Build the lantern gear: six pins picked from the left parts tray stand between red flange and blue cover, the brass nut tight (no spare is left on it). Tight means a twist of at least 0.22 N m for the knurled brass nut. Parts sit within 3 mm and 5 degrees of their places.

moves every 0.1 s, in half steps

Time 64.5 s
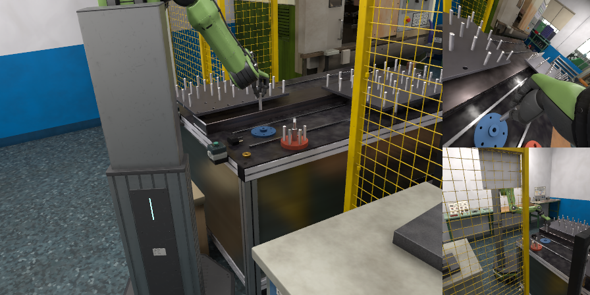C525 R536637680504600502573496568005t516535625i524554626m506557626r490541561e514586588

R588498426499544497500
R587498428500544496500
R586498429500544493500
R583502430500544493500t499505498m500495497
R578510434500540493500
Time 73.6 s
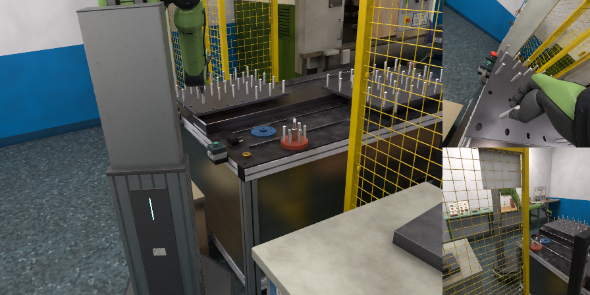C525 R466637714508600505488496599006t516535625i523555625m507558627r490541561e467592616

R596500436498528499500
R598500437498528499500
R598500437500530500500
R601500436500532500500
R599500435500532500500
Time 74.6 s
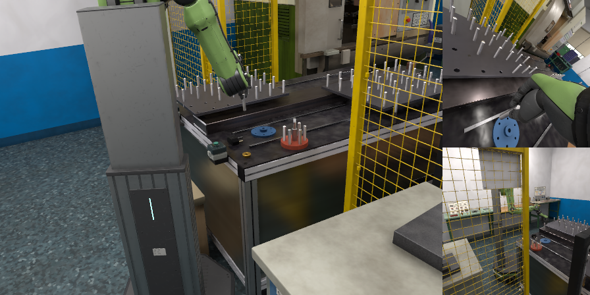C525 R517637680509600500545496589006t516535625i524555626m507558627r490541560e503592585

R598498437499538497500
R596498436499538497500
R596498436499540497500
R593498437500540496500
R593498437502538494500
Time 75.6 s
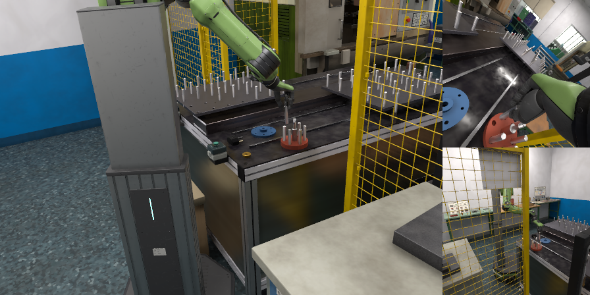C525 R559645652512599496583492555006t516535625i524555626m507558627r490541560e529574570

R522574488498492506500
R511564498500490504500
R504544500501492503500
R502520501
R500506500
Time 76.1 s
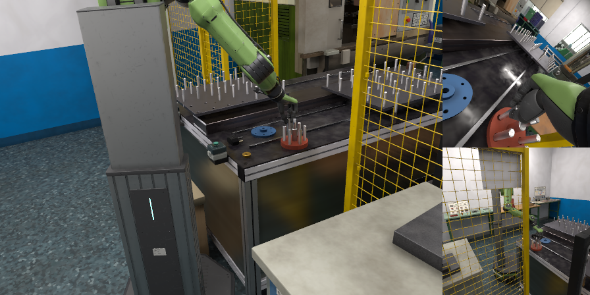C525 R562659650509600496580495560006t516535625i524555626m507558627r490541560e524579572

R500498500500500500500
hold
hold
hold
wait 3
R496502502500498500500
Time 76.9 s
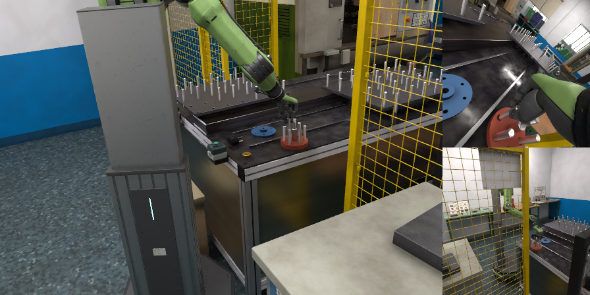C525 R562659650509600496580495560006t516535625i524555626m507558627r490541560e524579572

R495504504
R495504504500498500500
R499504502
R503506499
R504508498
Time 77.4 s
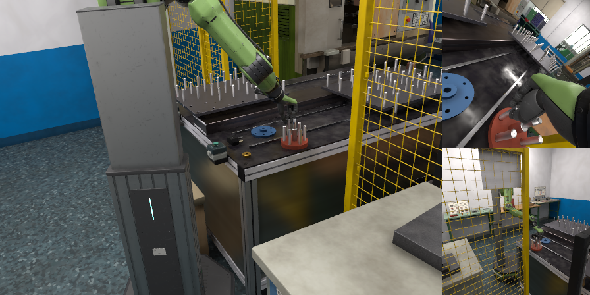C525 R562660651509600496579496561006t516535625i524555626m507558627r490541560e523579573

R504508500t498506498m499494497
R504510500500498500500
R502512501
R498512499500498500500
R497506501500498500500
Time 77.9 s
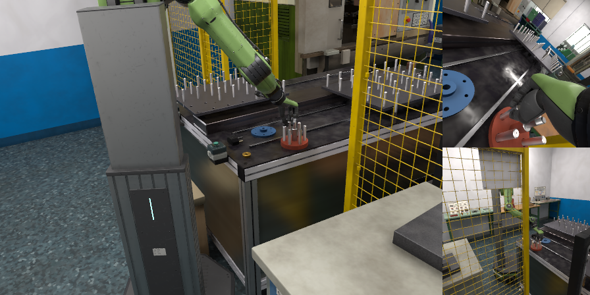C525 R563664651508600496578496562006t515535625i524554625m506558626r490541560e522581574

hold
hold
R498500499
hold
hold
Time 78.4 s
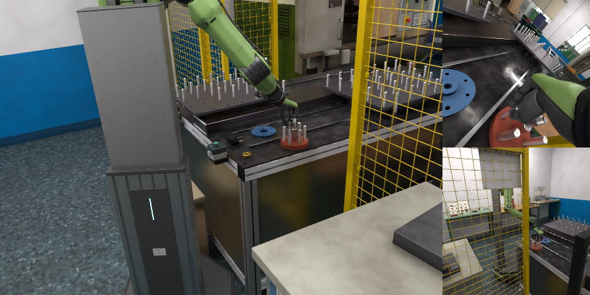C525 R562664651508600496578496563006t515535625i524554625m506558626r490541560e522581575

hold
R499500497
hold
hold
R499500502500500500500
hold
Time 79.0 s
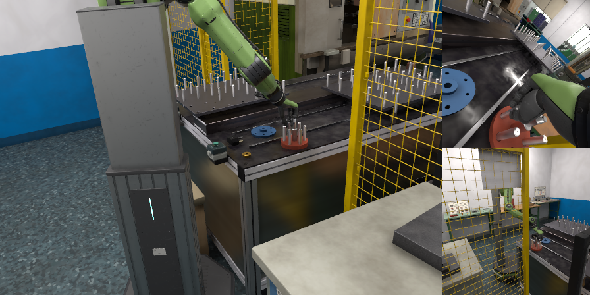C525 R562664651508600496578496563006t515535625i524554625m506558626r490541560e522581574

Rt499503499m500497499
R500502500t501500500m500499500
R500500500t500499500i500502500m500502500
R498496499t500497500i500503500m500503500
R498484499501502498500t499496499i500505500m500504499
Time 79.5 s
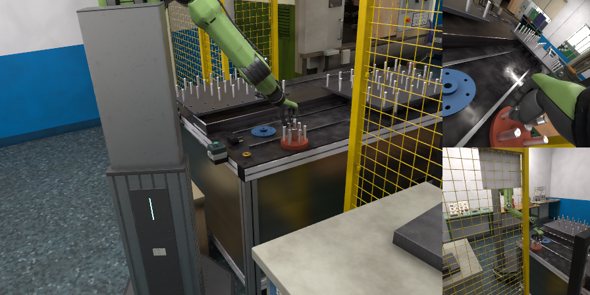C525 R562664651508600496578496563009t515533625i523556625m506560627r490541560e522581575

R498466499501506498500t500493500i500510500m500507499r500500501
R493442507502510497500t500486500i500516500m500513499r500499503
R481426519502510497500t500480500i500522500m500520499r500499504
R459430538504504498500t500485500m500515500r500499504
R436450561506492502500
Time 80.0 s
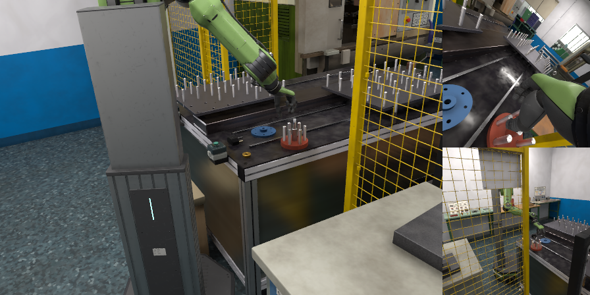C525 R558650655510599497581493558051t515513625i523580625m506580625r490540564e526577572

R420476577507482507500m500502500
R413500582508476510500r500500501
R424526573506476509500
R443548556506476509500
R462566537506480506500
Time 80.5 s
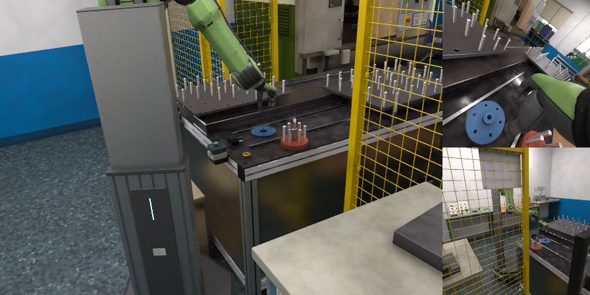C525 R539652673503600505570495572056t515511625i523582625m506582625r490540566e514586581

R478578519502484504500
R489576510501488503500
R495560504500492500500
R500536500500494500500
R501514498
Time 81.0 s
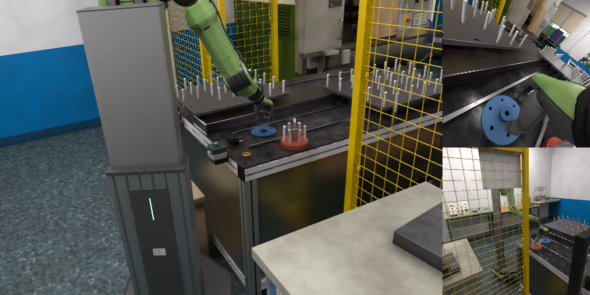C525 R536668676501600505562495578056t515511625i523582625m506582625r490540566e507590588

hold
hold
R500500500
hold
hold
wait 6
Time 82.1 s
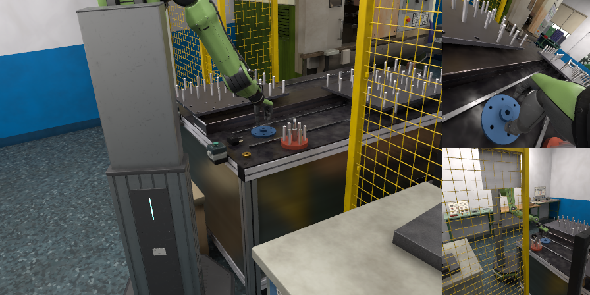C525 R536668676501600505562495579056t515511625i523582625m506582625r490540566e507590588

R501514506502500501500t500505500i500495500m500495500
R502528508504498500500
R500538507502496501500t500505500i500495500m500495500
R501540503500496500500t500504500i500495500m500495500
R502532501500496500500t500504500i500495500m500495500
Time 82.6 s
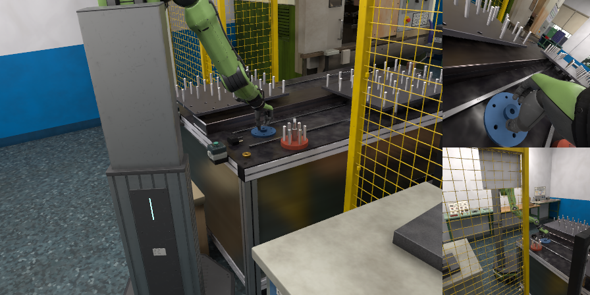C525 R536675678500600507560495580044t515516625i523576625m506576625r490540566e504591593

R501522498t500504500i500495500m500495500
R500510500t500505500i500495500m500495500
Rt500505500i500495500m500495500
Rt500505500i500495500m500495500
Rt500506500i500499500m500500499
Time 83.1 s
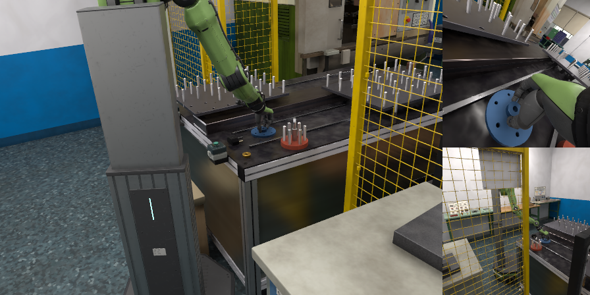C525 R536678678500600507559495580031t515523625i524568626m506569626r490540566e504591596

Rt500503499i500499500m500498499
Rt500507498i500497499m500496499r500500498
Rt500510497i499494498m500494498r500500497
Rt500508499i499495499m500495499r500500497
R500496500t500508498r500500497
R500476500500502500500m500495499r500500497
R500452500500504500500i500496499r500500497
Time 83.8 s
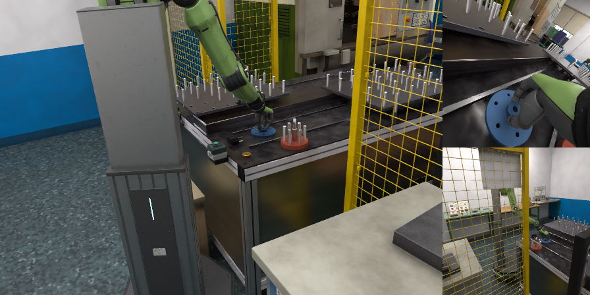C525 R536678677500600507559495580029t515524624i523568625m506569626r490540562e504591594

R500424500501506498500t501510498i500496499r500500497
R499404497501510498500t501509498r500501497
R503398492501514498500t501510498i499496499
R511400483501518498500t501512498i499495499m500494498r500501498
R528416464500526500500r500501499
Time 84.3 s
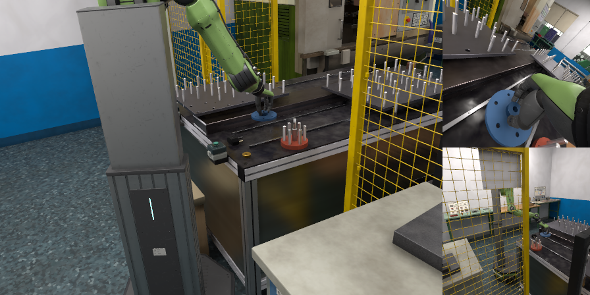C525 R537657676501600507566494575029t515524624i524568625m506569626r490541558e513588583

R545432446500536500500r500501499
R557456427500540500500r500501499
R565474418500542500500r499501499
R568488413499542497500
R570494414500536496500
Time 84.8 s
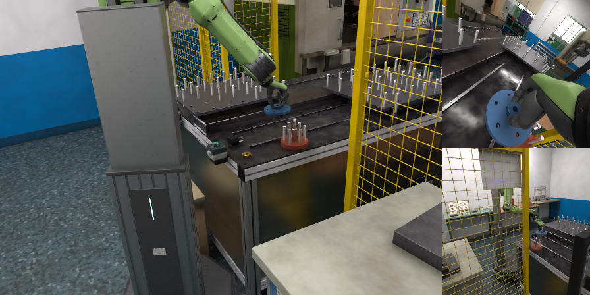C525 R551644659504600507587493549029t516524625i524568625m506569626r490543556e527576571

R567498415502524494500
R562500423503512495500
R544504443502506497500
R527508465
R510506485
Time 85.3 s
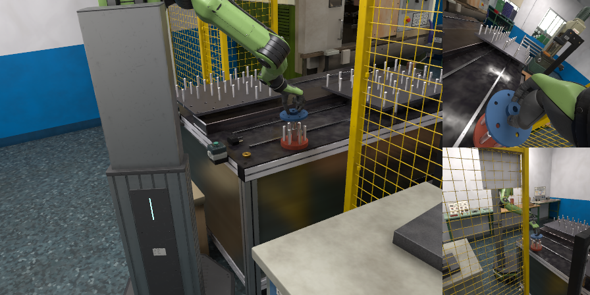C525 R567645640509599508593489534029t516524625i524568625m506569626r489543556e536564563

hold
R497498501
hold
hold
hold
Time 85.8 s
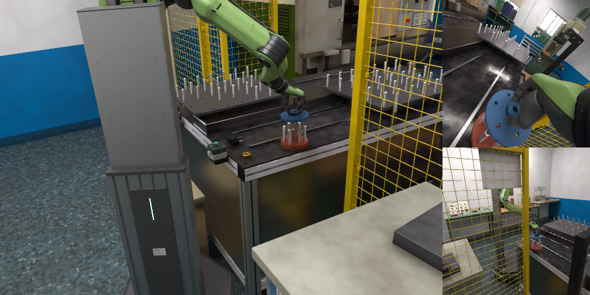C525 R567645640509599508593489534029t516524625i524568625m506569626r489543556e536564562

hold
hold
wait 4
R497504501
R496510502499500502500
R498514503
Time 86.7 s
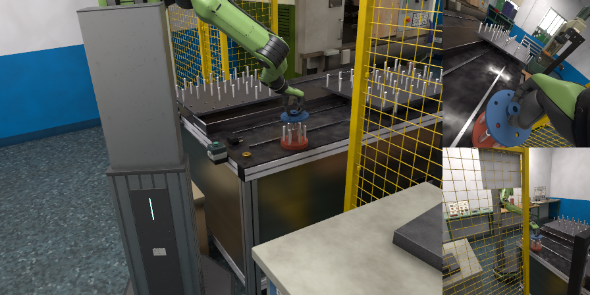C525 R567646640508599507593490534029t516524625i524568625m506569626r489543556e535565563

R499516502501500503500
R499526502500502504500
R500536500
R500536500498502503500
R500528500498500503500
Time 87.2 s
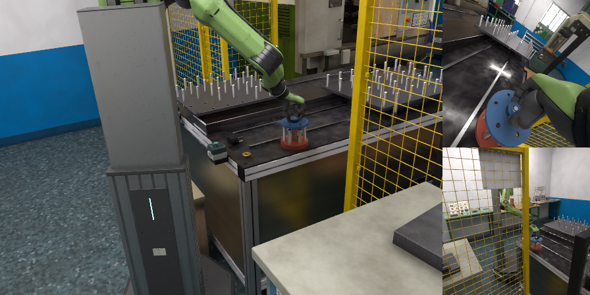C525 R567654640505600506594493533029t516524625i524568625m506569626r489543556e530571565

R499518502
R498514499501500503500
hold
R498502499
hold
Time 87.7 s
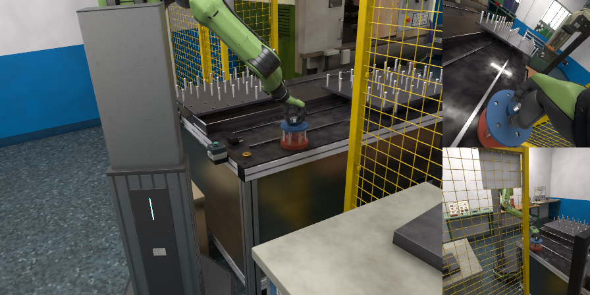C525 R567657640504600506594495533029t516525624i524568626m506569626r489543556e529573566

hold
Rt500508498i500495499m500494498
R500500500t500503500i500498500m500498500
R500498500t500499500i500501500m500501500
R498494499498496499500t500498500i500502500m500502500
R500474500497478493500t500497500i500504500m500503500
R494452498497458491500t500496500i500504500m500504500
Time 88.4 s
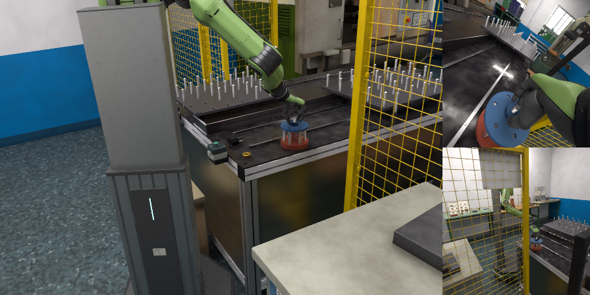C525 R567655641505600505592493539034t515522625i524571626m506571626r489543556e530571565

R467446485493444493500t500489500i500511500m500511500r500498504
R437454471489438498500i500510500r500499505
R412474462488436504500r501499505
R401492458487438508500r501499506
R396502454487440508500
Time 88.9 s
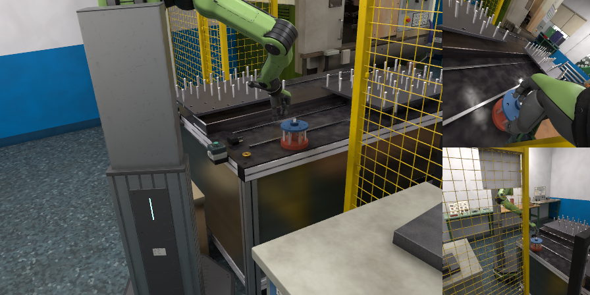C525 R549646633504600499554499584055t515511625i524582626m506582626r490541563e541553556

R397500453489440510500r500499504
R397500450492444512500
R399500449497450512500
R403510451501460510500
R407522452506470506500
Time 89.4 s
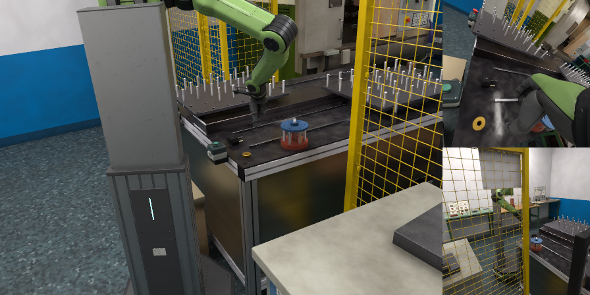C525 R522648620498600496513504599056t515511625i524582626m506582626r490540566e539548547

R423540460509484504500
R444560469513494501500
R465576480514500500500
R480582490514502497500
R491572496510500495500
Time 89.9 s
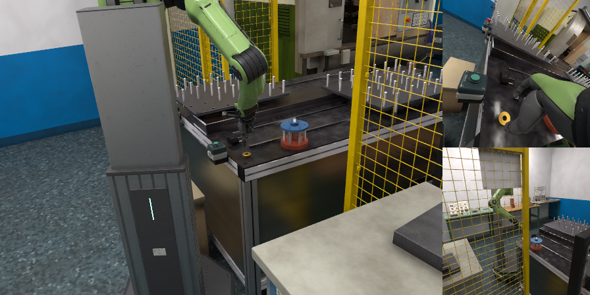C525 R511665615499600507508493599056t515511625i524582626m506582626r490540566e516567535

R497554498508498495500
R499528497
R501508498503500499500
hold
R500500500500500500500
hold
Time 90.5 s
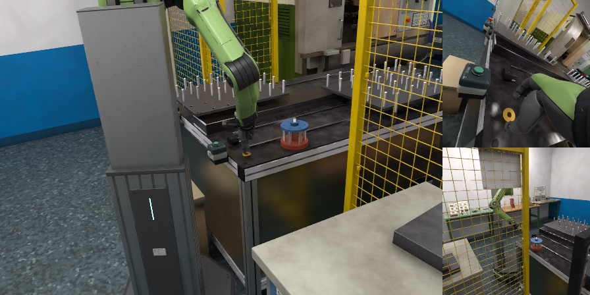C525 R511671615500599510507490599056t515511625i524582626m506582626r490540566e510572536

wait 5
R502500501
hold
hold
hold
R507504504t500505500i500495500m500494500
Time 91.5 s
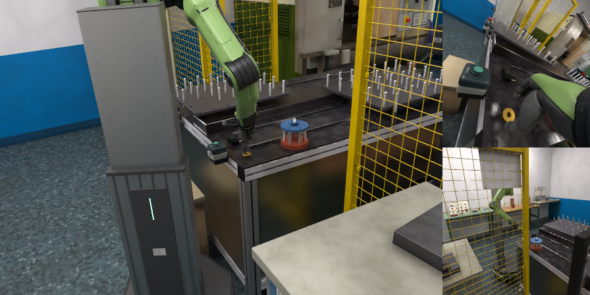C525 R511671615500599510507490599056t515511625i524582626m506582626r490540566e510572536

R512510508501502498500
R508516505500504500500t500505500i500495500m500494500
R502524501500504500500t500504500i500494500m500494500
R500532500500506500500t499504500i500494500m500494500
R500538500500506500500t499504500i500493500m500494500
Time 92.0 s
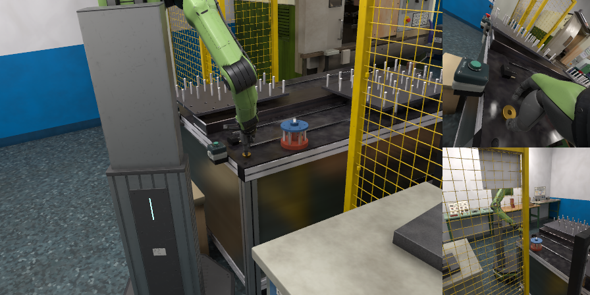C525 R513676616501599511510489599040t515518625i524573626m506572626r490540566e507576538

R498532499t500505500i500493500m500494500
R499522502500502500500t500505500i500493500m500494500
R500512500t500505500i500498500m500499500
Rt500503499i499497499m500498499
Rt500508498i499496498m500496498r500501498
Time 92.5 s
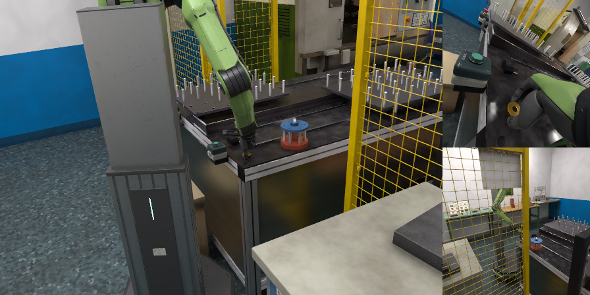C525 R513680616501599511513489599031t515522625i524567626m506568626r490540566e504579541

Rt501511497i499493498m500493497r500500497
Rt501512498r500500497
Rr500500497
Rr500500497
R500500500500500500500r500500497
R502496501
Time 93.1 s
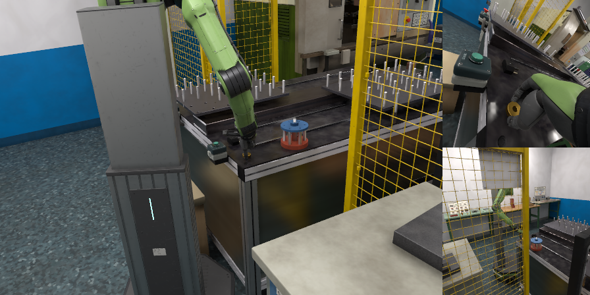C525 R513681616501599511513489599029t515522624i524566625m507567625r490540560e504579541

R502478501501500503500r500501497
R503454499501500506500
R503428499502496508500
R504410500500490507500r500501498
R511400505497486508500
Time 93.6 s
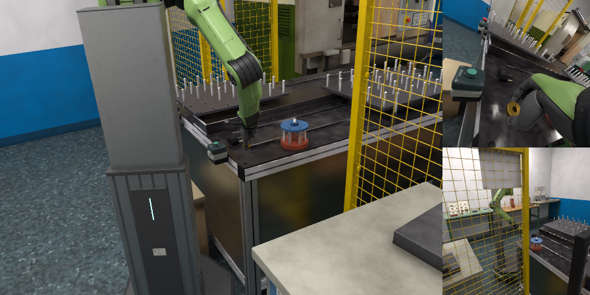C525 R514667616496599511510490599029t515522624i524566625m507567625r490542557e514569536

R521404511493484507500
R542418523488488504500
R564434534486494500500
R581456545486504496500
R591472547491514492500
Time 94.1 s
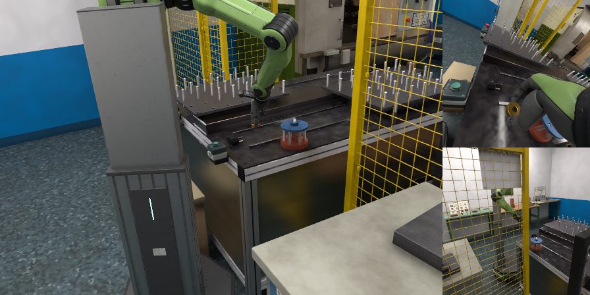C525 R524648621493600501502499600029t515522624i524566625m507567625r490542556e541546549

R598486547497526491500
R599492545502534489500
R600498544505540489500
R599500545509544487500
R594502542510546488500
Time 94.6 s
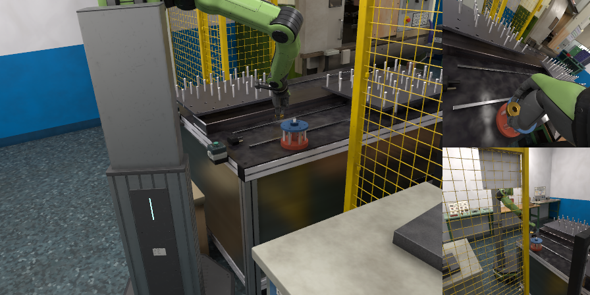C525 R550645633501600501529499596029t515522624i524566625m507567625r490542556e545545558

R587504539511548490500
R564510527510548495500
R539514518509544501500
R515510510506528502500
hold
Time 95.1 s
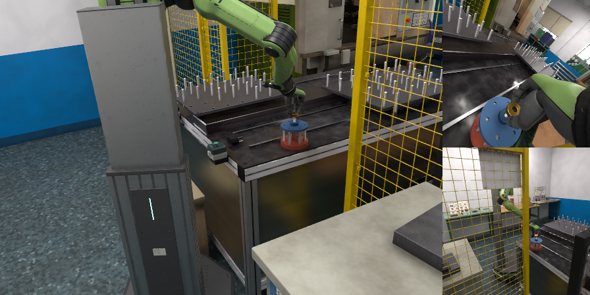C525 R567647640507599508565490575029t515522624i524566625m507567625r490542556e541556560

hold
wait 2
R500500500
hold
hold
R502504501500502500500
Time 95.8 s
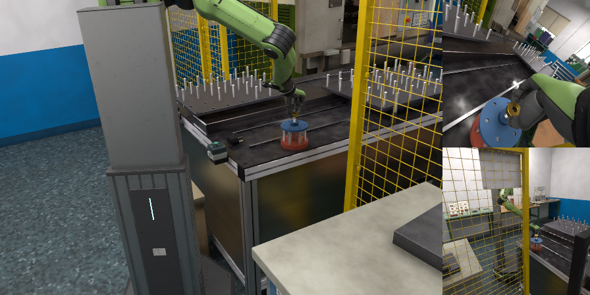C525 R567647640507599508565489575029t515522624i524566625m507567625r490542556e540556560

R504510500502502501500
R503514499502502501500
R500516500
R499516502500502500500
R499516502
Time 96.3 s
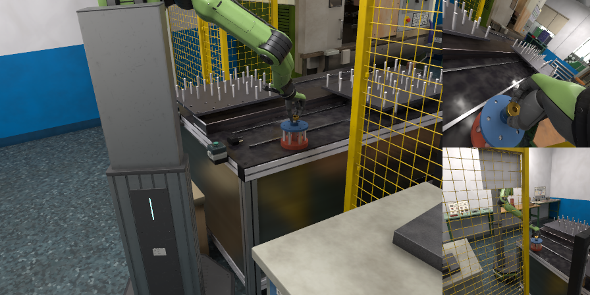C525 R568651640507599508567489574029t515522624i524566625m507567625r490542556e537561560

hold
R500502500t501512497m499495499r500501500
hold
hold
R500502500497526501500t501513497i499493498m500494498
R500502500496554502500t502516497i499492498m500493498
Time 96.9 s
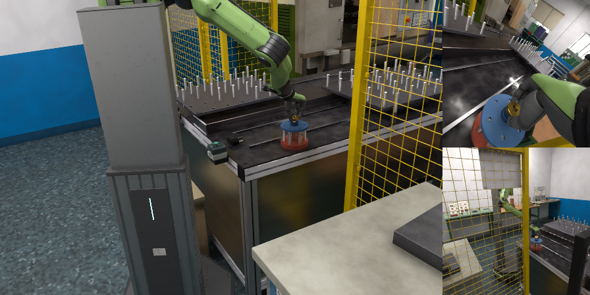C525 R568652640507600507575490565028t514523624i524566625m506567625r490543556e536563561

R499500502496582502500
R498502499498602503500
R498500499498614503500t502514497
R497500498499616502500t502512497i498493498m500495498
R497500498500616500500t502510498i498494499
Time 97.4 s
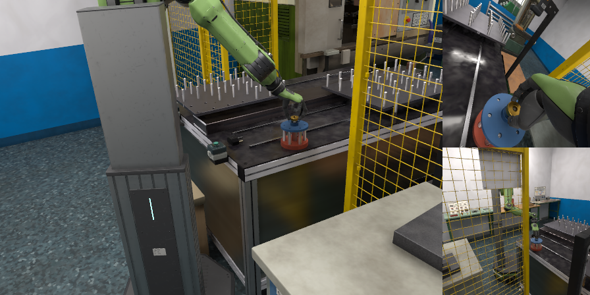C525 R567652640507600499597493479028t515524624i524567625m506567626r490543556e526578575

R496502500499614497500t502508499m500496499
R496500500497608493500t501509498
R496500502495600492500t501510498i499493498m500495499
R496502502493588493500t501509498i499493498
R498500503491574496500t501507498i499494498
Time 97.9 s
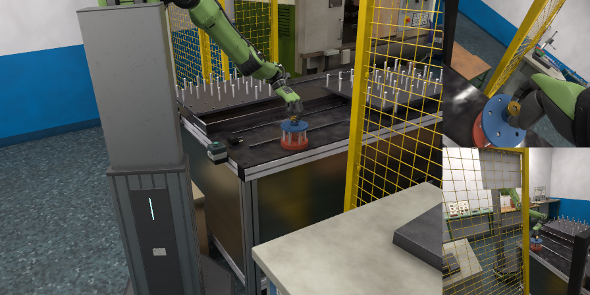C525 R567652640508599489545487412028t515524624i524568626m506568626r490543556e518580606

R497500501494552498500t501508498i499493498
Rt501510498i498491498m500493497
R497498498498506499500t502514497i498489497m500491496
Rt502516496i498487497m500490496
Rt502517496
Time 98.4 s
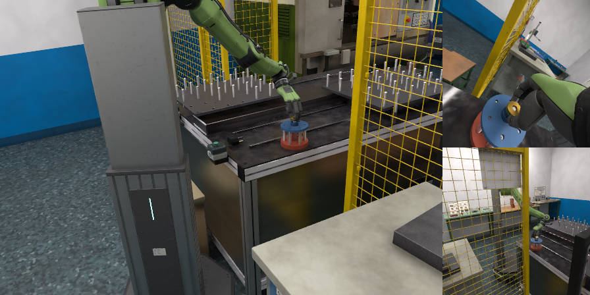C525 R567652640506599486530485406028t515524624i525567626m506567625r490543556e518576617

R496500500t501509499i499494499m500495499
R496500500500498500500t499500500i499500500m500501500
R498500499502482501500t500498500i499502500m500502500
R498500496504460500500t499497500i499502500m500503500
R499500494508436503500
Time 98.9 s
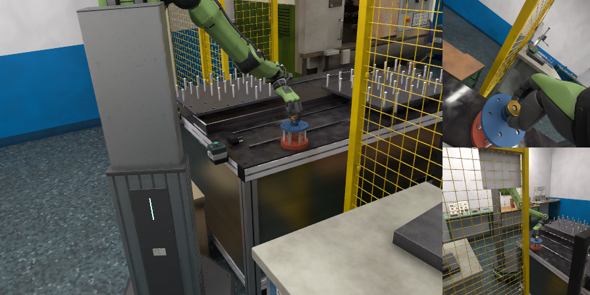C525 R567652640508599489547487413033t515522624i524571626m506570626r490543556e518579610

R502500494507418507500
R503500495505406508500t500501500
R503500499503396507500i500502500m500502500r500499501
R500500500501390506500r500499502
R500500500499388502500
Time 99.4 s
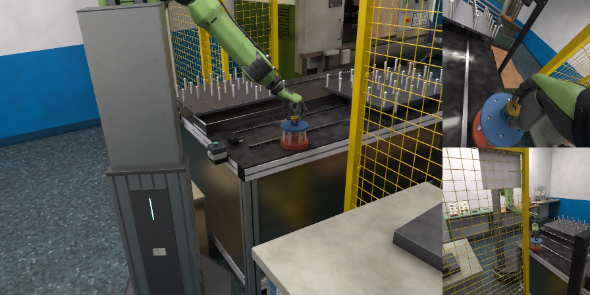C525 R567652639507600498598493483035t515522624i524573626m506572626r490542557e524580579

R502502501501388498500
R502502501502388497500i500500499m500500499
R502500501502388497500r500499504
R501500503503388495500t500499500r500499505
R502500501504394493500r500499505
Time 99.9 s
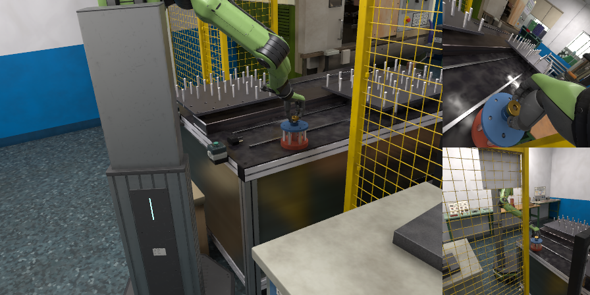C525 R567652640508599506566490574035t515522624i524573625m506572625r490541562e535564561

R501500498505412489500r500499504
R503498499505438489500
R502498501504468493500r500500502
Rm501500500
hold
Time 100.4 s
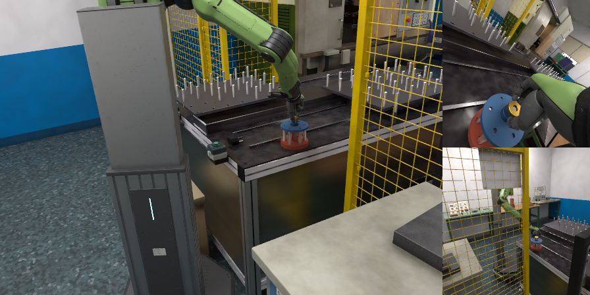C525 R567652640511599513533484593036t515522624i524573625m506572625r490540566e538559559

hold
R500500500500504500500t500504500i500495500m500495500
R500500500499506502500
R500500500499506502500
R500500500499508502500t501506499i499497499m500497499
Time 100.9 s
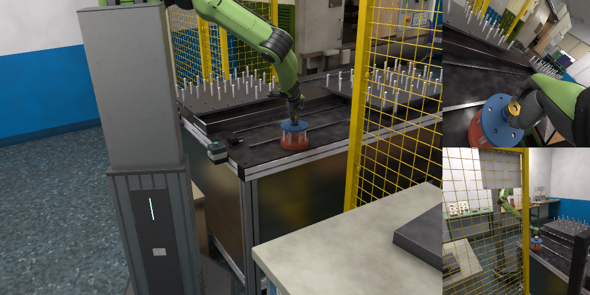C525 R567652640510599512537485592031t515523624i524570626m507569626r490540566e538559560

R502500501498528506500t502522494i498489497m499490496r500500498
R502502501498552511500t504536486i497482494m499483492r500500497
R502502501498580511500
R502500501497600508500i498482495m500484494r500500497
R500500500497610505500t504533487i498483495m500485495r500500497
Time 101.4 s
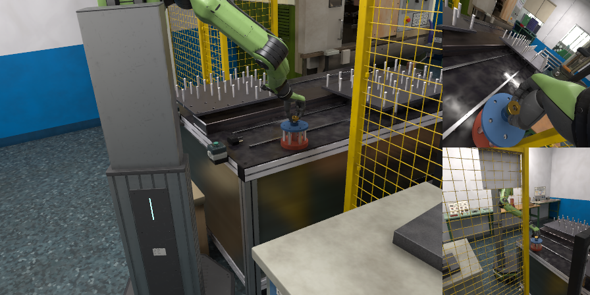C525 R567652640507600506579491560027t515526624i524568625m506567624r490541562e535565561

R500502500498612503500t503530489i498485496m500487496
R500502500498612503500t503525492i497488497m499489497r500500497
R500502500499612502500t502519495i498491498m499492498
R498502499498612499500t502514497i498493499m500495499r500501497
R498502499498612496500t501510498i499495499m500497499
